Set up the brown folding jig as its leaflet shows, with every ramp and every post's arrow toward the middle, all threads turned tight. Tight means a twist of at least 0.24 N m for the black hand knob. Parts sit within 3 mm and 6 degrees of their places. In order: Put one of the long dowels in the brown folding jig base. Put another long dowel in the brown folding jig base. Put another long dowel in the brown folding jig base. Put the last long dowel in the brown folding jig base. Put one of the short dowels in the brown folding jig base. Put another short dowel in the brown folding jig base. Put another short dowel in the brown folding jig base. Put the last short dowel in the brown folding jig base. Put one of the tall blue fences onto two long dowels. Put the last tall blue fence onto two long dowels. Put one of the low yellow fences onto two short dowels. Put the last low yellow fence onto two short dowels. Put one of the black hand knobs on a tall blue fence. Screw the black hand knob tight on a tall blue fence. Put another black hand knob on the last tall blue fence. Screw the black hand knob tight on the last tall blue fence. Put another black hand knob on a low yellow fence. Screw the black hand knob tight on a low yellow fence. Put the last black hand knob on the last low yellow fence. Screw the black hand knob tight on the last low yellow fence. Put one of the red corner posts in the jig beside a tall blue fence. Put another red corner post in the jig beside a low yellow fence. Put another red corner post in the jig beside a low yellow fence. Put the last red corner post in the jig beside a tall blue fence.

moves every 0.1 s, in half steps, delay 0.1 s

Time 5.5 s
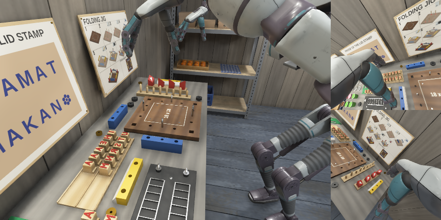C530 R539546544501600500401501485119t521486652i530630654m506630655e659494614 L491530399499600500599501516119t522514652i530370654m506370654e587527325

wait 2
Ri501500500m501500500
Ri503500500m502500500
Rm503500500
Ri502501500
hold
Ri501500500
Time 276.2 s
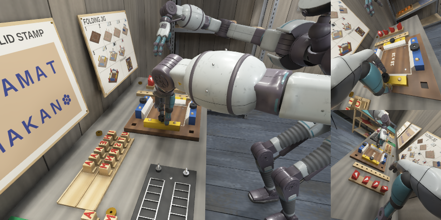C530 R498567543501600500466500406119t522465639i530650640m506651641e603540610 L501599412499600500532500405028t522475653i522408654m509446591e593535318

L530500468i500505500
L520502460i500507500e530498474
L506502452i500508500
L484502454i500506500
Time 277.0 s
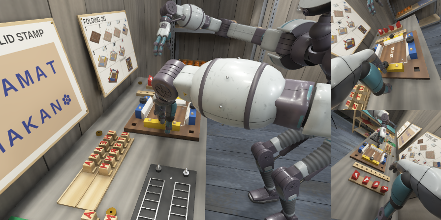C530 R499567543501600500466500406119t522465639i530650640m506651641e603539610 L499599399500600501532501405025t522474653i522412655m509445593e599537311

L480498538
L496500542i500498500
L508502540i500496500
L522500538i500495500
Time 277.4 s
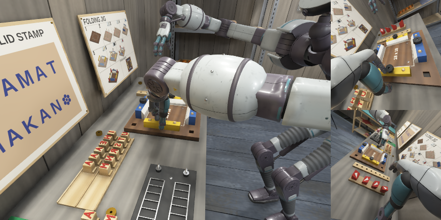C530 R498567543501600500466500406119t522465639i530650640m506651641e603539610 L495599405500600500533500406025t522474653i522412655m509445593e593537317

L536500532i500498500e504492496
L540498514e512488488
L540500496i501503500
L534500482i501505500
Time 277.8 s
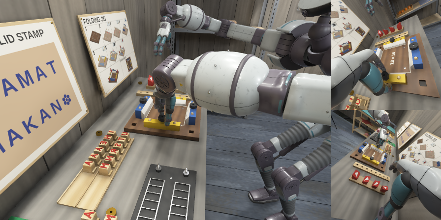C530 R499567544501600500465500406119t522465639i530650640m506651641e603540611 L501599411500600500533500405029t522474653i521405655m509445593e594535317

L528500472i500506499
L520502460i500508499
L508502452i500510499e528502476
L486500452
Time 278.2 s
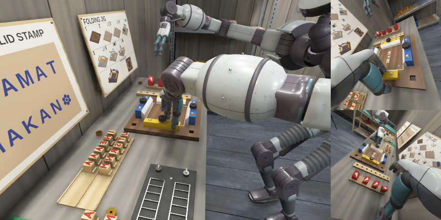C530 R499567543501600500466500406119t522465639i530650640m506651641e603540610 L507599405499600500532500405027t522474653i523409655m509445593e600536311

L466500462
L456504484i500498500
L454502506
L464500526i500497500e466494532
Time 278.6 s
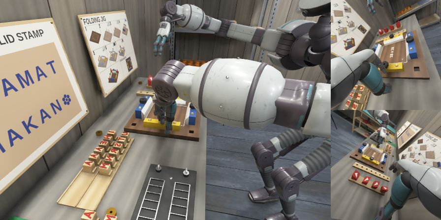C530 R499567543501600500466500406119t522465639i530650640m506651641e603540610 L499599399500600501532501405025t522474653i522412654m509445593e599537311

L480500538
L494498542
L508502540i500496501
L522500538i499496501
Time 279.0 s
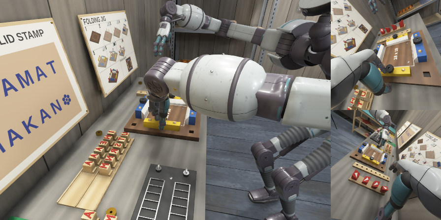C530 R498567543501600500466500406119t522465639i530650640m506651641e603539610 L495599406500600500533500406025t522474653i522412654m509445593e593536317

L534500530i500499501
L540500512e514492486
L540500496i501503500e524490478
L534500482i501505499
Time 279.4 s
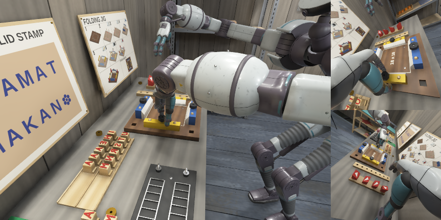C530 R499567544501600500466500406119t522465639i530650640m506651641e603540611 L501599411500600500533500405029t522474653i521405656m509445593e594535317

L528500472i501506499
L522502460i500509499
L508500452i500510499
L486500452i499508499e510504490
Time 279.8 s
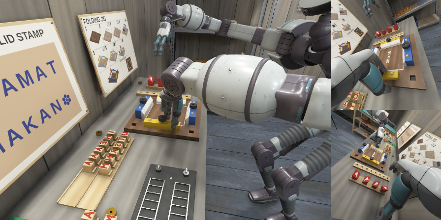C530 R499567543501600500466500406119t522465639i530650640m506651641e604539611 L507599405499600500532500405027t522474653i523409655m509445593e599535311

L468502462e494502504
L456502484i500498500e478506518
L452498506i500496500e466502530
L466502526e468500530
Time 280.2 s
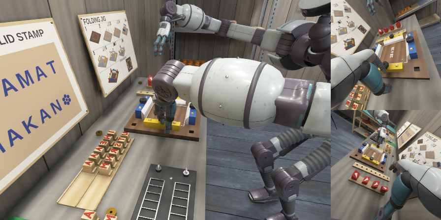C530 R499567543501600500466500406119t522465639i530650640m506651641e603540610 L499599399500600501532501405025t522474653i522412654m509445593e599537311

L480502538e474494526
L494502542
L508500540i499496501
L522500538i499495501
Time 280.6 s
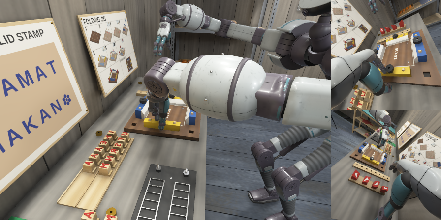C530 R498567543501600500466500406119t522465639i530650640m506651641e603540610 L495599406500600500533500406025t522474653i522412654m509445593e593536317

L534500528
L540500512
L540500496i501503500
L534502484i501505500e526492476
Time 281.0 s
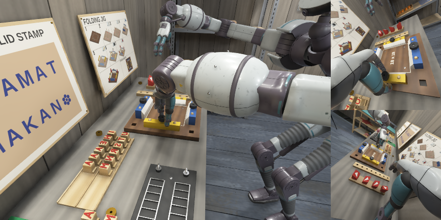C530 R499567544501600500466500406119t522465639i530650640m506651641e603540611 L501599411499600500533500405029t522474653i521405655m509445593e594535317

L528502472i501507499
L522500460i501508499
L510502450i500510499
L486500450i499508499
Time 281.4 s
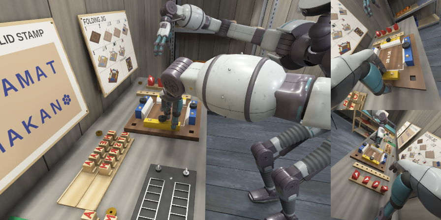C530 R499567544501600500466500406119t522465639i530650640m506651641e603540611 L507599405499600500532500405027t522474653i523409655m509445593e599535311

L466500462
L456502486i500498500e476504520
L454502506i500496500e466498530
L464500526e468496530
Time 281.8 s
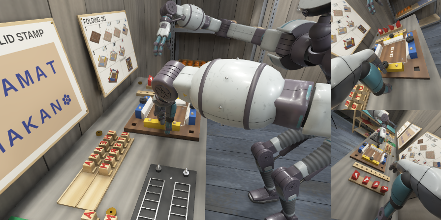C530 R499567543501600500466500406119t522465639i530650640m506651641e603540610 L499599399500600501532501405025t522474653i522412654m509445593e599537311

L480500538e474494526
L496500542
L508500540i499496501
L522502538
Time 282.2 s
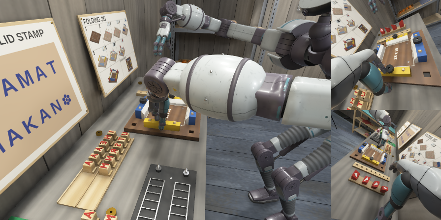C530 R498567543501600500466500406119t522465639i530650640m506651641e603539610 L495599406500600500533500406025t522474653i522411654m509445593e593536317

L534502528
L538500512
L538500496e524490478
L536500482i501505500
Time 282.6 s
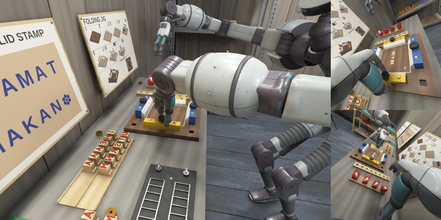C530 R499567544501600500466500406119t522465639i530650640m506651641e604539611 L501599411499600500533500405029t522474653i521405655m509445593e594535317

L530500472
L522500460i501509499
L514500456i500511499
L506500470i500509499
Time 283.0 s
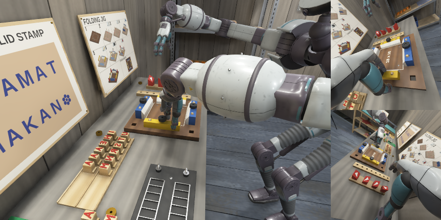C530 R499567544501600500466500406119t522465639i530650640m506651641e604539611 L507599405499600500532500405027t522474653i523408655m509445593e599535311

Li500503499
Li500498500
Li499496500
hold
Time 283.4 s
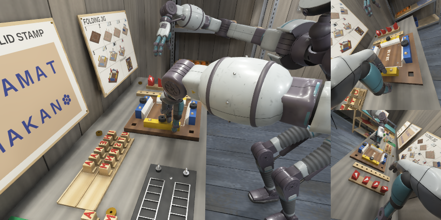C530 R499567543501600500466500406119t522465639i530650640m506651641e603539610 L507600403500600500532501405025t522474653i522412654m509445593e602536309

L500500498
L488500488
L472500474e492502506
L460502478e486502512
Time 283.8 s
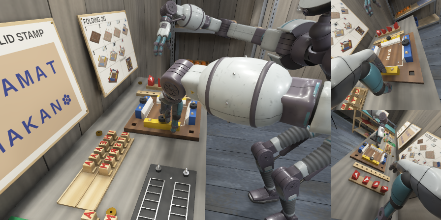C530 R499567543501600500466500406119t522465639i530650640m506651641e603539610 L505599401500600501532501405026t522474653i522410654m509445593e601536310

L452502492e472504524
L458500516e466504530
L472502534e468498530
L488502542e476492524
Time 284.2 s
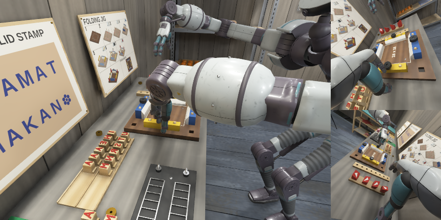C530 R499567543501600500466500406119t522465639i530650640m506651641e603540610 L496600401500600501532501405025t522474653i522412654m509445593e596537314

L500500542
L514500538i500496501
L528500534i500497501
L538500520
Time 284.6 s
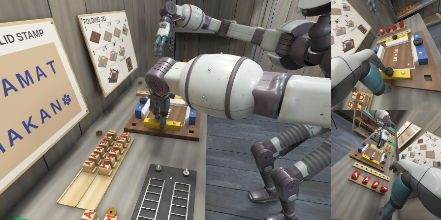C530 R498567543501600500466500406119t522465639i530650640m506651641e603540610 L496600409500600500533500406028t522474653i521407655m509445593e592535318

L540498506
L536500490i501504499
L532500478i501506499e528496474
L526500464i501507499e528498474
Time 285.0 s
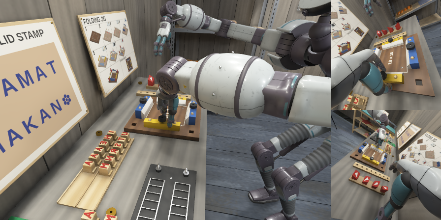C530 R499567543501600500466500406119t522465639i530650640m506651641e603540611 L504600410499600500532500405029t522474653i522404655m509445593e596535315

L518500454i500509499e532500472
L498500450i500510499
L476500456i499506499
L458502472i499500500
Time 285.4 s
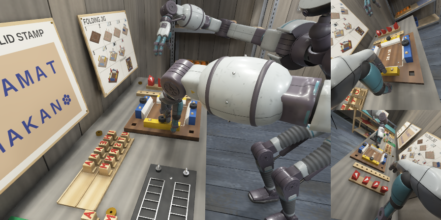C530 R499567543501600500466500406119t522465639i530650640m506651641e603540610 L505600401499600501532501405025t522474653i523413654m509445593e601535310

L450500492i500497500
L452500514e462500534
L460502532i500498500e460496538
L476500544e468494532
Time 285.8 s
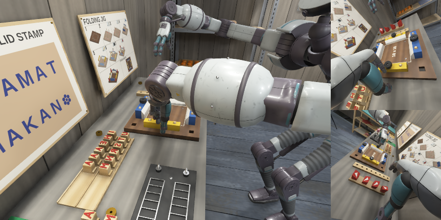C530 R499567543501600500466500406119t522465639i530650640m506651641e603540610 L495600401500600501532501405026t522474653i522411654m509445593e596537314

L494500550e480492522
L516498540e492492508
L536498524e512494488
L544500510e522494478
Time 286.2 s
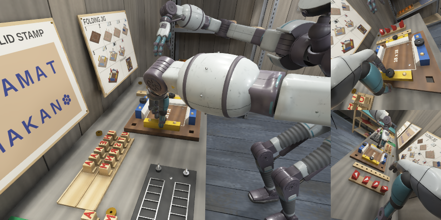C530 R499567543501600500466500406119t522465639i530650640m506651641e603540610 L495600410500600500532500405026t522474653i522410654m509445593e591536319

L542498500i500501500e522494478
L536500488i501504500e526494476
L532500478i501506500
L524500464i501508500
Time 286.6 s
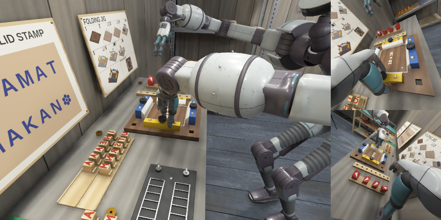C530 R499567543501600500466500406119t522465639i530650640m506651641e603540610 L504599410499600500532500405029t522474653i522404655m509445593e596534315

L516502454i500510499
L496502450i500510499
L476502456
L460500474i500499500e482504514
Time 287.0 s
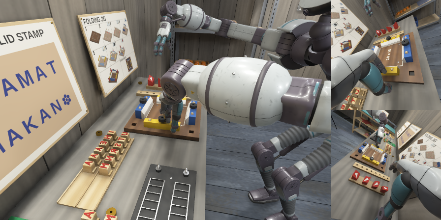C530 R499567543501600500466500406119t522465639i530650640m506651641e603539610 L505600401499600501532501405024t522474653i522414654m509445593e601535310

L450500492i500496500e470498526
L450500514
L458500532
L476502544
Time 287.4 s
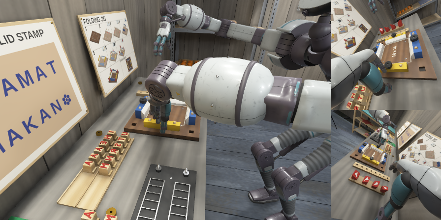C530 R499567543501600500466500406119t522465639i530650640m506651641e603540610 L495600401500600501532501405026t522474653i522411654m509445593e596536314

L494500548
L516498540e496486506
L536498526
L544500510
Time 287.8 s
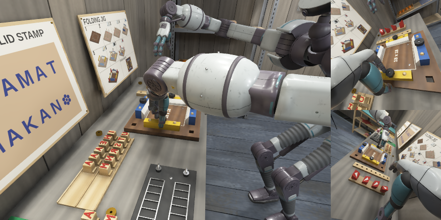C530 R498567543501600500466500406119t522465639i530650640m506651641e603540610 L495600410500600500532500405026t522474653i522410654m509445593e591536319

L542500500i500501500
L536500488i500504500
L532500478
L524500464i501508500e526498476
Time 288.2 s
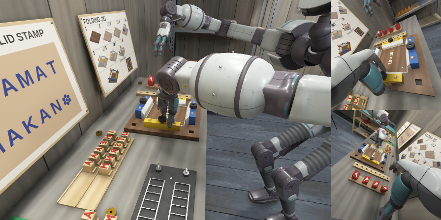C530 R499567543501600500466500406119t522465639i530650640m506651641e603540610 L504600410499600500532500405029t522474653i521404655m509445593e596535315

L516500454i501510499e530498474
L496500450i500510499e518502484
L474502454
L458504472i500498500
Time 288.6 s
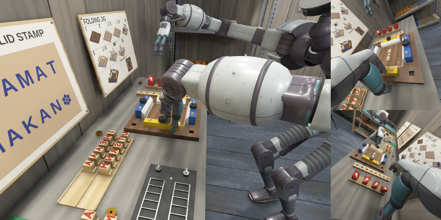C530 R499567543501600500466500406119t522465639i530650640m506651641e603540610 L505599401499600500532501405024t522474653i522414654m509445593e601535310

L450500492i500496500
L452498514
L460500532e460496538
L476502544e466490534
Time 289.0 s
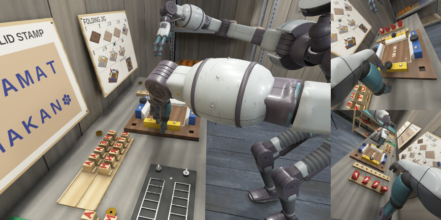C530 R499567543501600500466500406119t522465639i530650640m506651641e603540610 L495600401500600501532501405026t522474653i522410654m509445593e596537314

L494500550e480492522
L516500540e492494508
L536496526e510490490
L544498510e522492478
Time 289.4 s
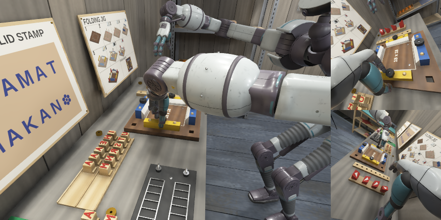C530 R499567543501600500466500406119t522465639i530650640m506651641e603540610 L495600410500600500532500405026t522474653i522410654m509445593e591535319

L542498500i500502500e522496478
L536500488e522498478
L532502478i501507500e528500474
L524502464i501509500e528504474
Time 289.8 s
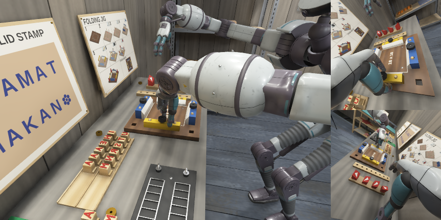C530 R499567543501600500466500406119t522465639i530650640m506651641e603540610 L504600410499600500532500405030t522474653i521403655m509445593e595534315

L516500452i501511499e526504476
L494504446i500512498e520508482
L466502450i500507499e498510500
L448502474i500499500e476506520
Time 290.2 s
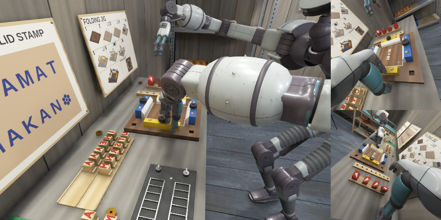C530 R499567543501600500466500406119t522465639i530650640m506651641e603540610 L505599400499600501532501405024t522474653i522414654m509445593e601535310

L440502504i499496501
L446498534
L468502556i500497500
L500502562e478490524
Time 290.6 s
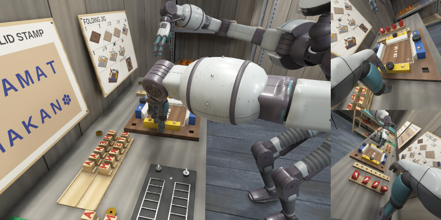C530 R499567543501600500466500406119t522465639i530650640m506651641e603539610 L493600403500600501532501405026t522474653i522411655m509445593e594537316

L530502558i500499500e496484506
L532500538e502490498
L516498516e504498496
L504500502e502500498
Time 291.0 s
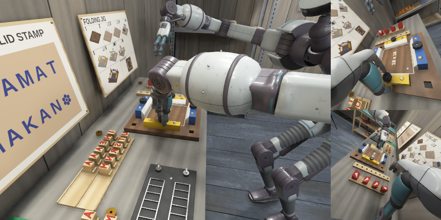C530 R499567543501600500466500406119t522465639i530650640m506651641e603540610 L498600413500600500532500405026t522474653i522409655m509445593e591534320

Le500500500
hold
hold
Lt500498500i500503500
Lt500495500i500505500
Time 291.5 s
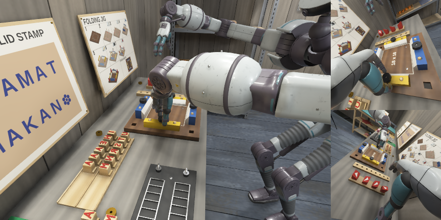C530 R499567543501600500466500406119t522465639i530650640m506651641e603540610 L498600413500600500532500405026t522474653i522410655m509445593e591535319

Li501505500
Lt500496500i501505500
Lt500497500i501505500
Lt499497500i500505500
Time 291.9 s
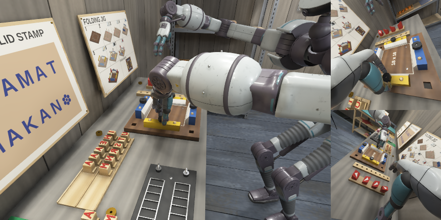C530 R499567543501600500466500406119t522465639i530650640m506651641e603540610 L498600413500600500532500405018t522469653i523416655m509445593e591535319

Lt500497500i499500500
Lt500499500i500503500
Lt501487497i502515496m500500498
Lt502476492i504527491m500501496
L500500500500504500500t503469489i506533487
L500500500500518500500m500500496
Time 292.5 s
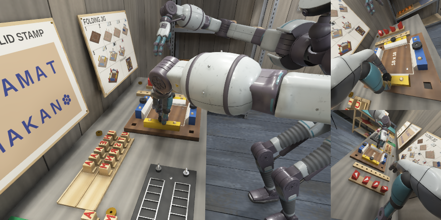C530 R499567543501600500466500406119t522465639i530650640m506651641e603540610 L498600413500600500532500405013t522465653i523419655m509446590e591535319

L500498500500532500500m500500496
L500498500500538498500m500500496e480516522
L502498500500538498500m500500496
L502500500500538500500
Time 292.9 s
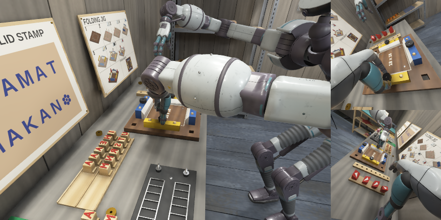C530 R498567543501600500466500406119t522465639i530650640m506651641e603540610 L498600413500600501510501400012t523465653i523419655m509446585e588538322

L502500500500538500500m500500496
L502498500500538498500e472508534
L502498500500534498500t501470490m500499497
L504500500498524498500
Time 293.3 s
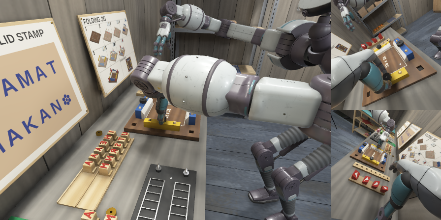C530 R498567543501600500466500406119t522465639i530650640m506651641e603540610 L497600414500600501482501402012t524465653i523418655m509446581e583541328

L504498500498516500500
L504498500500514500500
L504500500500514498500t498470490m500499499
L504500500498514498500
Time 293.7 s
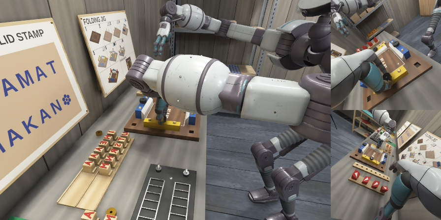C530 R498567543501600500466500406119t522465639i530650640m506651641e603540610 L497600414500600501471501404013t525465653i523419655m509445579e580543332

L504498498498514500500
L504498498500514500500
L504500498500516498500e490496516
L504500498500516498500
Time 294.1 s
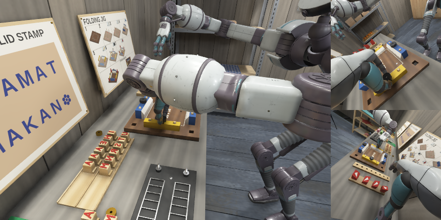C530 R498567543501600500466500406119t522465639i530650640m506651641e603540610 L497600414500600501462501407014t525465653i523418655m509444579e579543334

L502500500500496500500
Lt496470490i506533488
L502498498
hold
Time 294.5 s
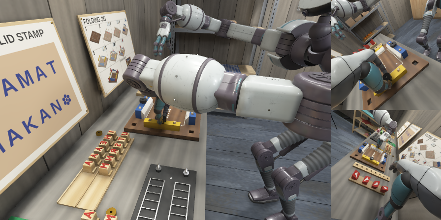C530 R499567543501600500466500406119t522465639i530650640m506651641e603540610 L497600414500600501463501407014t524465653i524418655m509444579e579543334

hold
hold
Re502492502
Re504484502
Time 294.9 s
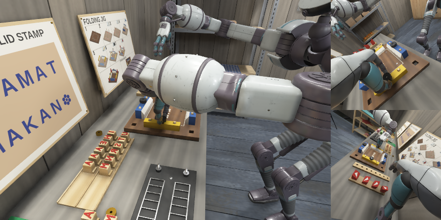C530 R499567543501600500466500406119t522465639i530650640m506651641e603540610 L497600414500600501463501407014t524465653i525418655m509444579e579543334

Re504480502 Le498496502
Re506480500
Re506480500
hold
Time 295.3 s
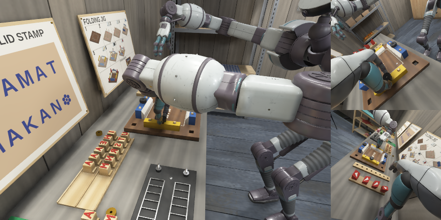C530 R499567543501600500466500406119t522465639i530650640m506651641e604536611 L497600414500600501463501407014t524465653i525418655m509444579e579542334

Re502480498
Re506474500
Le502506500
R502500498e506480500
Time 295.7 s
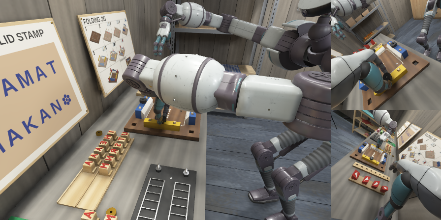C530 R498567543501600500466500406119t522465639i530650640m506651641e605531611 L497600414500600501463501407014t524465653i525418655m509444579e579542334

Re502478498
hold
Re504490500
hold
